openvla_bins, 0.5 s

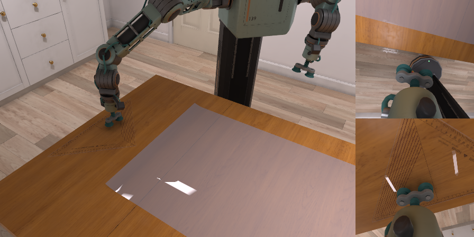R -245 11 1194, 0 80 61, -65 46 -60, 40. L 444 -162 1101, -14 80 59, -79 -45 41, 40. Camera 758, 0 -79 -61

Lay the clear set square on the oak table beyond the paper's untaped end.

146 65 105 93 109 152 255 128 128 128 128 128 128 255
